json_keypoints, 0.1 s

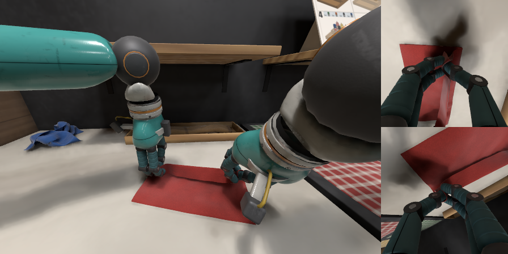R 400 -127 58, 58 -2 -81, 47 82 32, 0, tips 0 -3 145, 12 2 147, -12 3 147. L 466 50 35, 14 -3 -99, 96 -26 14, 0, tips 0 8 146, 12 -7 148, -12 -5 147. Base. Head -5 22. Camera 200 -8 249, 92 -8 -38, -9 -100 0
{"right": {"points": [330.7, -124.7, 155.7, 395.5, -135.0, 54.7, 404.9, -118.6, 61.1], "thumb": [0.0, -2.8, 145.1], "index": [11.5, 1.9, 146.9], "middle": [-11.5, 3.5, 146.8]}, "left": {"points": [449.0, 53.9, 154.0, 475.2, 47.2, 36.6, 456.0, 52.4, 33.8], "thumb": [0.0, 7.5, 146.4], "index": [11.5, -7.2, 147.8], "middle": [-11.5, -5.4, 147.3]}, "base": [0.0, 0.0, 0.000], "head": [-0.088, 0.386]}

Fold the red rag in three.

{"right": {"points": [345.4, -129.4, 164.5, 395.8, -135.7, 55.3, 406.0, -119.5, 60.9], "thumb": [0.0, 21.7, 129.3], "index": [11.5, -18.3, 135.4], "middle": [-11.5, -17.3, 135.4]}, "left": {"points": [449.9, 53.8, 153.1, 475.1, 47.2, 35.5, 455.9, 52.4, 32.8], "thumb": [0.0, -20.2, 129.9], "index": [11.5, 16.4, 135.1], "middle": [-11.5, 16.2, 135.9]}, "base": [0.0, -0.1, 0.000]}
